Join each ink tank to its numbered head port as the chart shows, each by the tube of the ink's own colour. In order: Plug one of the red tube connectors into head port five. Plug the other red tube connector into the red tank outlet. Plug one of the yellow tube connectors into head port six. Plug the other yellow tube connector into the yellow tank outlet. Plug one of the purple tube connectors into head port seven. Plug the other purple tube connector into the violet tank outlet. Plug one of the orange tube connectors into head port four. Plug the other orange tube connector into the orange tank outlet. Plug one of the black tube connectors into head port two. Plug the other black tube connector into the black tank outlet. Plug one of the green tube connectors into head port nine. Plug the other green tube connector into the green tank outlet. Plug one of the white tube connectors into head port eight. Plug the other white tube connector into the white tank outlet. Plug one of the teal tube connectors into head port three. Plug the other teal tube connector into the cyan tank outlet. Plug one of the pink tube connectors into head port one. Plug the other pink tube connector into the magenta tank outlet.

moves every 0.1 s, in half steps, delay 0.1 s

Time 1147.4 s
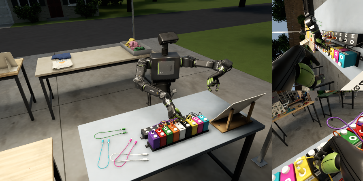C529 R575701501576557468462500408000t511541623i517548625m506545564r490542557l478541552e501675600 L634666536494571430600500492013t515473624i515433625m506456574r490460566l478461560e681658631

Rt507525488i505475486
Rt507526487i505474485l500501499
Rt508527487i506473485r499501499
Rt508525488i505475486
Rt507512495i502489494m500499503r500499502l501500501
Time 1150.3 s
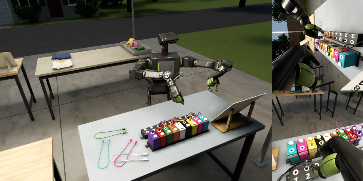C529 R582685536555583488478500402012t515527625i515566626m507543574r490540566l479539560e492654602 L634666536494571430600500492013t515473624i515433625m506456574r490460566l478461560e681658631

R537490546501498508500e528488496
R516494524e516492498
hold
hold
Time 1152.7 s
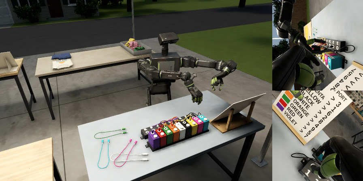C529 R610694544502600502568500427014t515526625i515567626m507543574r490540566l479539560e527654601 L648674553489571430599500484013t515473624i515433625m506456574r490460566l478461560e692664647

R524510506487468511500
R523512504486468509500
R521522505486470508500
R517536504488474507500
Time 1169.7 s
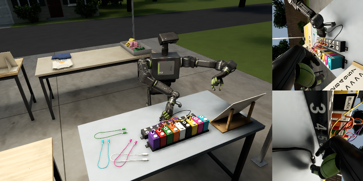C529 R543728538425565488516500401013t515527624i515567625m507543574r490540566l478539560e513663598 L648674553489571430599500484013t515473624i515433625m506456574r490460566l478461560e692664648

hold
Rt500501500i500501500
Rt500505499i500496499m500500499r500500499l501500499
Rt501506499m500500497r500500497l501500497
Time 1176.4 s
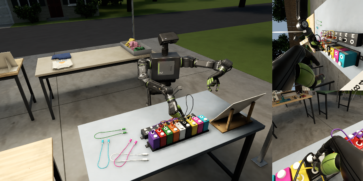C529 R574697499563573474462500408000t516537624i516559625m506545563r490543557l478542551e511668599 L634666536494571429600500492013t515473624i515433625m506456574r490460566l478461560e681658631

R508498527t500506498i500494498r500500499
R495496493l500500501
R494496485t500506499
Rm500500501r500500501
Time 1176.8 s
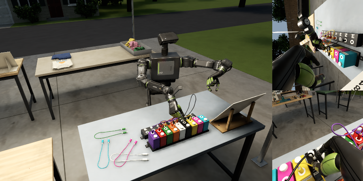C529 R575697501563573474462500408001t515536624i516559625m506545563r490543556l478542551e508670599 L634665536494571429600500492013t515473624i515433625m506456574r490460566l478461560e681658631

Rl501500501
Rm500499501
hold
hold
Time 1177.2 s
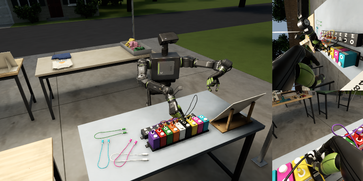C529 R575697501563573474462500408001t515536624i516559625m506545564r490543557l478542552e508670599 L634666536494571430600500492013t515473624i515433625m506456574r490460566l478461560e681658631

hold
hold
hold
hold
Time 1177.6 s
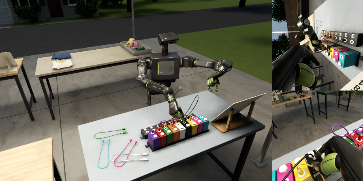C529 R575697501563573474462500408001t515536624i516559625m506544564r490543557l478542552e509670599 L634666536494571430600500492013t515473624i515433625m506456574r490460566l478461560e681658631

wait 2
R500500504
R502502506
R501504504
R500504504
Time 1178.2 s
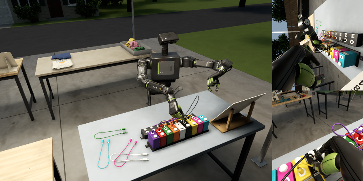C529 R576698501563573474462500408001t515536624i516559625m506544564r490543557l478542552e509670599 L634666536494571430600500492013t515473624i515433625m506456574r490460566l478461560e681658631

R497506503
R497508503
hold
R497502503t501507498
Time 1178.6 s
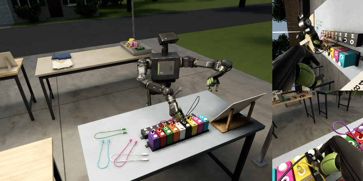C529 R576699501563573474462500408001t515536625i516559625m506544564r490543557l478542552e509671599 L634666536494571430600500492013t515473624i515433625m506456574r490460566l478461560e681658631

Rt501508497i501492498
Rt501510497i501491498l500500499
Rt501511496i502489497m500501499r500500499
Rt501513496i502487496
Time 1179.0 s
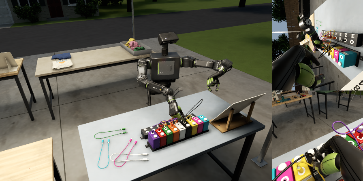C529 R575699501563573474462500408000t515536624i516559625m506544564r490543557l478542552e509671599 L634666536494571430600500492013t515473624i515433625m506456574r490460566l478461560e681658631

Rt501515495i502486495
Ri502485495
R497502503t502515495
R497506503
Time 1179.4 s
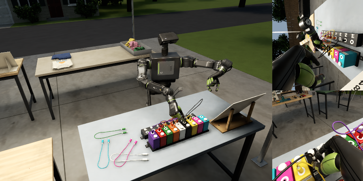C529 R575699501563573474462500408000t515537624i516559625m506545563r490543556l478542551e509671599 L634666536494571430600500492013t515473624i515433625m506456574r490460566l478461560e681658631

hold
R497504503
hold
hold
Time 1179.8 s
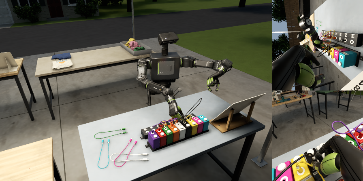C529 R575700501563573474462500408000t516537624i516558625m506545563r490543556l478542551e508672599 L634666536494571429600500492013t515473624i515433625m506456574r490460566l478461560e681658631

hold
hold
hold
R500508504t501519493i503481493
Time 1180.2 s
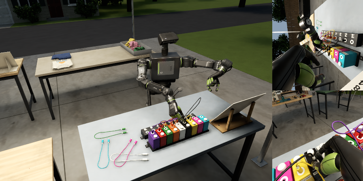C529 R575700501563573474462500408000t516537624i516558625m506545563r490543556l478542551e508672599 L634666536494571430600500492013t515473624i515433625m506456574r490460566l478461560e681658631

R498512505t503529487i505472487
R498514505t503531485i506470485
R500516504t503531485i506470484
R500518504t503531485
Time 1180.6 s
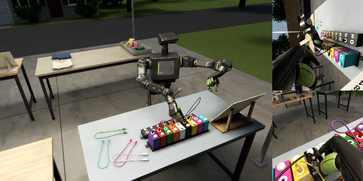C529 R575700502564572473462499408000t516538624i516558625m506545563r490543556l478542551e508672599 L634665536494571429600500492013t515473624i515433625m506456574r490460566l478461560e681658631

R501520504
Rt504522489i505477488
Rt504517492i503482491
Rt502497503i499506502m500498512r500497510l501498509
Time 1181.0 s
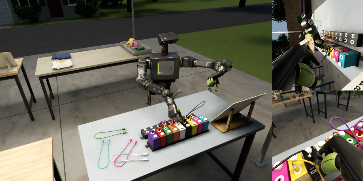C529 R574703501563573473461500408000t513545622i517553623m506545563r490543556l478542551e508673599 L633666536494571430600500492013t515473624i515433625m506456574r490460566l478461560e681658631

Rt502498503
Rt501499502
Rt501501501m500501502
hold
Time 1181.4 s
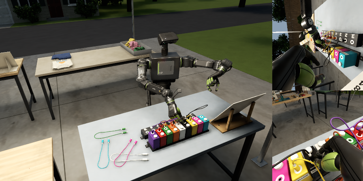C529 R574703502563573473461500408000t514546623i516559625m506543574r490540566l479539560e508673599 L634665536494571429600500492013t515473624i515433625m506456574r490460566l478461560e681658631

Rt502501501
Rt502503499i501492498l500500499
Rm500500498r500501498l500500498
Rt502503498
Rm500500497r500501498l500500498
Rr500500498
